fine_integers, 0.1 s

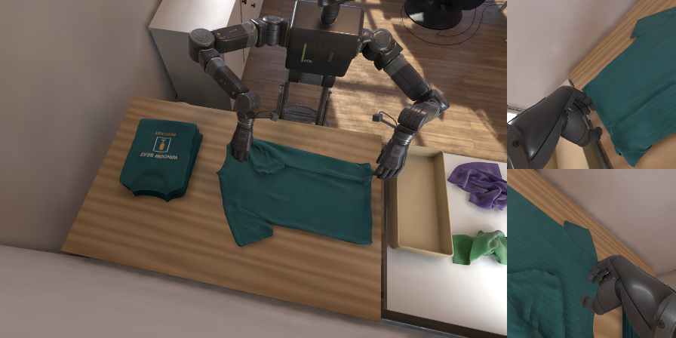R 571 -221 123, 0 0 -100, 100 -5 0, 33, tips 15 23 125, 21 70 125, 4 71 125, -12 71 122, -27 73 109. L 552 282 172, -3 1 -100, -99 14 3, 36, tips 15 -22 124, 21 -72 126, 4 -72 125, -12 -73 122, -27 -75 109. Base. Camera 1037 -83 1070, -39 -9 -92, -21 98 -1
57089,-22108,12324,-22816,-21596,-15,3266,1517,2273,12455,2141,7018,12530,416,7060,12535,-1210,7073,12160,-2747,7289,10902,55179,28244,17191,20503,-23557,-391,3558,1503,-2159,12415,2114,-7243,12561,357,-7192,12528,-1210,-7295,12173,-2736,-7526,10896,0,0,0

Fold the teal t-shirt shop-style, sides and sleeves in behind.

57292,-21918,12313,-23139,-21254,4,3238,1513,2284,12455,2136,7040,12598,388,7056,12576,-1271,7049,12227,-2740,7295,10899,55184,28268,17176,20505,-23558,-400,3605,1487,-2156,12416,2117,-7243,12560,354,-7194,12529,-1207,-7290,12175,-2763,-7491,10897,6,0,0
